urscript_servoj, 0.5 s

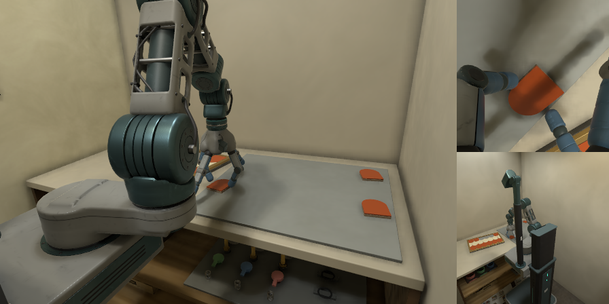R joints 74 -86 19 119 0 42 -69, 436 -91 33, 0 0 -100, 15 99 0, 58, tips 0 -39 157, 123 0 139, 0 38 156, -123 0 139. Torso joints 585. Base. Camera -218 -453 379, 84 43 -33, 43 -90 -5
servoj([1.2905, -1.4937, 0.3307, 2.0756, -0.0022, 0.7394, -1.2111])
rq_move(163)
set_thumb([0.000, -0.039, 0.157])
set_index([0.123, 0.000, 0.139])
set_middle([0.000, 0.038, 0.156])
set_ring([-0.123, 0.000, 0.139])
set_torso([0.585])
set_base([0.000, 0.000, 0.0000])

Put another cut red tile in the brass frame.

servoj([1.2864, -1.4971, 0.3532, 2.0874, 0.0081, 0.7018, -1.2101])
rq_move(193)
set_thumb([0.000, -0.034, 0.157])
set_index([0.124, 0.000, 0.138])
set_middle([0.000, 0.035, 0.158])
set_ring([-0.124, 0.000, 0.138])
set_base([0.000, 0.000, -0.0005])
